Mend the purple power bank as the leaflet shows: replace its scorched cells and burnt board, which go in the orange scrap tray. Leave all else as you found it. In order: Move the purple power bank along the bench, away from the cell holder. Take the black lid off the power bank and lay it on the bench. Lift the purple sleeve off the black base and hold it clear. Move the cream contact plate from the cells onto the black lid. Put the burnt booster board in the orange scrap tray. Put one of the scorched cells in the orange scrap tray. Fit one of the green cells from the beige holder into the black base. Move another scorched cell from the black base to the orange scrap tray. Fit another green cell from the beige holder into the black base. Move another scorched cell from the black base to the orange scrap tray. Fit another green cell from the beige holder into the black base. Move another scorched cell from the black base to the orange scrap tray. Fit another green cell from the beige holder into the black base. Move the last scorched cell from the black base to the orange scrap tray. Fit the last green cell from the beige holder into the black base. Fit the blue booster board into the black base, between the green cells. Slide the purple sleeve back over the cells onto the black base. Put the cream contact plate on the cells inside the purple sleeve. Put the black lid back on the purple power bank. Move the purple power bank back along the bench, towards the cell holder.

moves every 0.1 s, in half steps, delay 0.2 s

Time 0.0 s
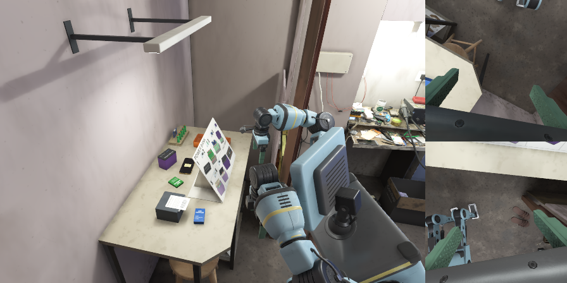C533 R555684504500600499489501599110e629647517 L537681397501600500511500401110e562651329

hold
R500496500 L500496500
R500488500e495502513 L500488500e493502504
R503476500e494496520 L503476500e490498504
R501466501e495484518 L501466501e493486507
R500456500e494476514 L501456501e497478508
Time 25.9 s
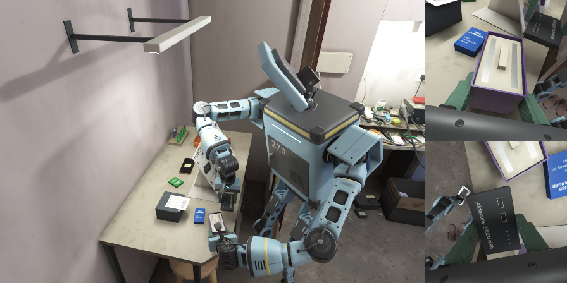C533 R515726460501600501401501512059e485640524 L504733428483550585598500519059e586681375

R500554500498500500511e505532493
R502530500
hold
hold
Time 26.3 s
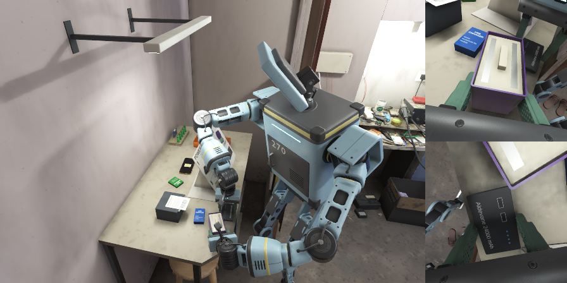C533 R515739460501600500401501514070e486648523 L504733428483550585598500519059e586680375

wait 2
R498474500
R496446496500498500460
R490426481500490500460
R485416465500482500464
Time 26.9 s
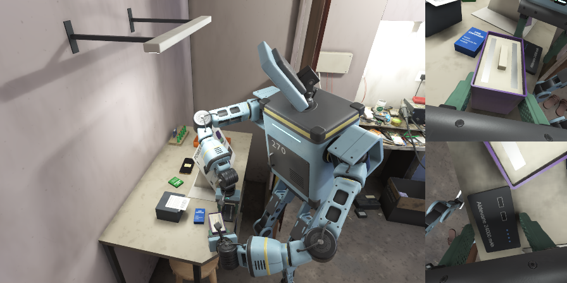C533 R515735460501600500401501514069e485645524 L504733428483550585598500519059e586680375

R475418450500478500500
R470432439500474500500e510462463
R462458423500474500500
R457484414500476502500
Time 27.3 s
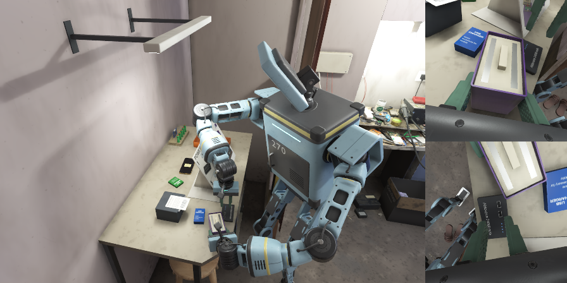C533 R511719453501600500400501503026e486638522 L504733428483550585598500519059e586680375

R462498425500480502500
R472500444500486500500
R485502471498492500500
hold
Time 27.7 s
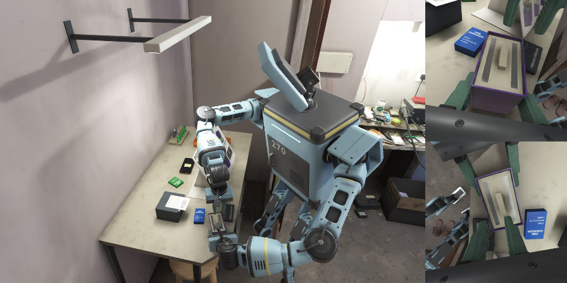C533 R503713435501600501401501483026e491638507 L504733428483550585598500519059e586681375

hold
R500500500
hold
hold
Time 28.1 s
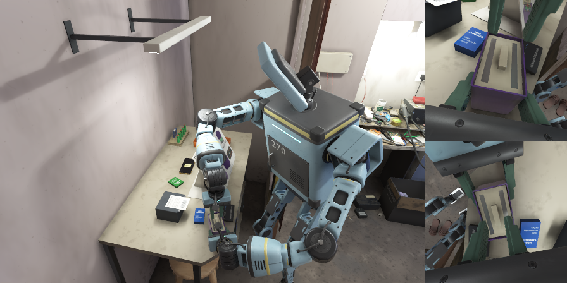C533 R501713433501600500402501481026e491638507 L504733428483550585598500519059e586681375

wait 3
R500522502500500500494
R500542502
R500544502
R500534500e505512493
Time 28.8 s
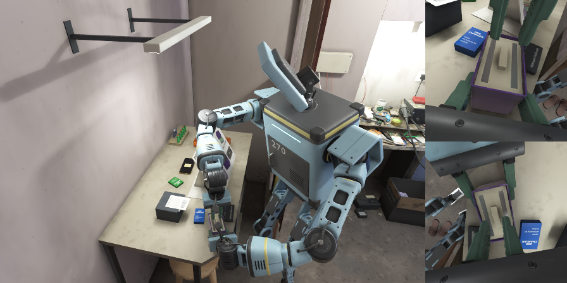C533 R501718433501600500402501481020e491641507 L504733428483550585598500519059e586681375

R500520500e505504493
Re502502496
R500502500
R500500500500500500480
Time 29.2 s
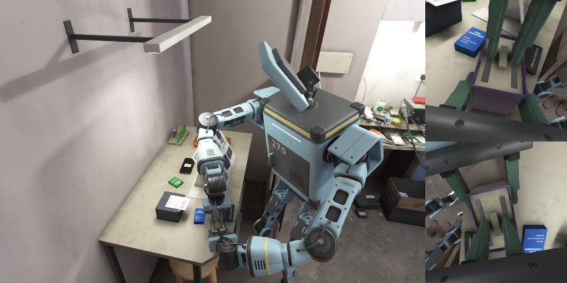C533 R501723433501600500402501481020e492643506 L504733428483550585598500519059e586680375

hold
hold
hold
hold
